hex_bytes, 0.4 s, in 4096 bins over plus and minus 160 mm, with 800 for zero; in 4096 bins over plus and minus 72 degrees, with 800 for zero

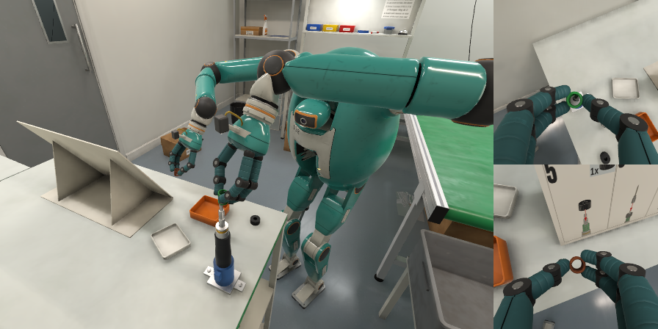R -229 462 694, -42 84 -36, -74 -9 66, 12, tips 0 -15 145, 12 14 147, -12 14 146. L -36 282 351, -39 85 -35, -61 5 79, 13, tips 0 16 146, 12 -15 147, -12 -14 147. Base. Camera 551, 1 53 85, 100 -2 0

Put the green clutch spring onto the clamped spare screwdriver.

800800800800800800FFF8008008008008008008008008007EE80587D7FD7F07FEFFF800800800800800800800800800800800800
